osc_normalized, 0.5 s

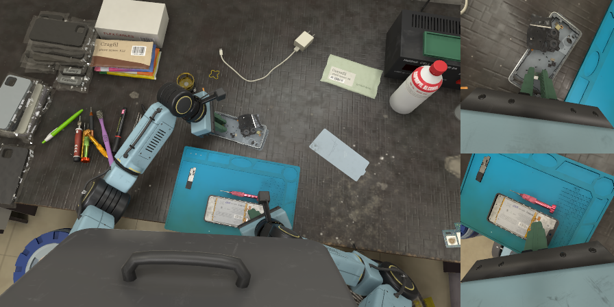R 297 -66 804, 42 27 -87, 55 -83 1, 0. L 548 52 777, 11 -51 -85, -98 -20 -1, 14. Camera 159 -26 1675, 32 4 -95, 13 -99 0

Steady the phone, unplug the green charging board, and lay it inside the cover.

[0.000, 0.000, 0.000, 0.000, 0.000, 0.000, 1.00, -0.016, 0.070, 0.269, 0.000, 0.000, 0.000, 0.02]
